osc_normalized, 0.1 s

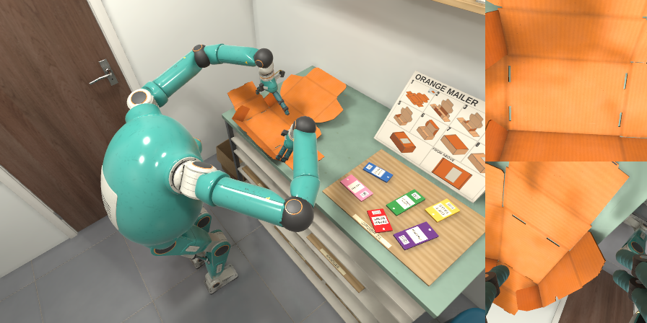R 454 -196 108, 10 53 -84, -81 -44 -37, 108, tips 0 -68 146, 12 58 147, -12 57 147. L 557 15 132, 13 -1 -99, -3 -100 0, 126, tips 0 101 126, 12 -102 129, -12 -100 130. Base. Camera -59 -838 979, 29 59 -75, 82 -56 -12

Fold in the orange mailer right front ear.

[-0.007, -0.040, -0.089, 0.109, 0.086, -0.114, -0.40, 0.000, 0.016, 0.001, 0.000, -0.030, -0.001, 0.000, -0.030, -0.001, -0.002, -0.005, -0.134, 0.000, 0.000, 0.000, -1.00, 0.000, 0.000, 0.000, 0.000, 0.000, 0.000, 0.000, 0.000, 0.000, 0.000, 0.000, 0.000]
